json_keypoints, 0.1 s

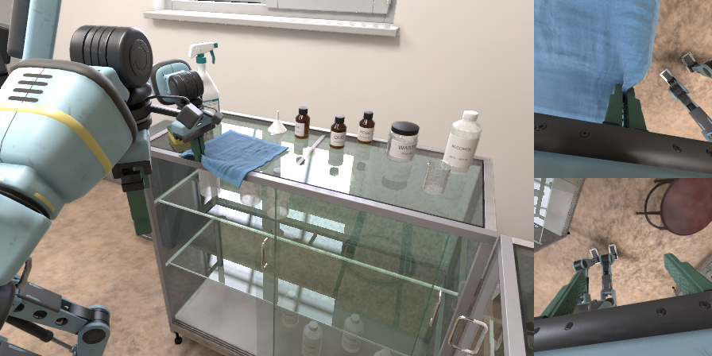R 360 -319 1148, 0 1 -100, 0 -100 -1, 110. L 492 157 975, 8 5 -100, -83 -55 -10, 4. Camera 406 -809 1453, 25 83 -50, 96 -28 0
{"right": {"points": [359.8, -319.4, 1268.2, 359.8, -253.8, 1148.6, 359.8, -383.8, 1147.9]}, "left": {"points": [482.0, 150.9, 1094.2, 482.1, 150.4, 973.7, 502.0, 163.4, 976.0]}}

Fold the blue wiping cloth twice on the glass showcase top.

{"right": {"points": [359.7, -319.4, 1268.5, 359.7, -253.8, 1148.8, 359.7, -383.8, 1148.1]}, "left": {"points": [468.1, 145.4, 1104.6, 472.3, 148.5, 984.3, 489.0, 159.2, 986.8]}}
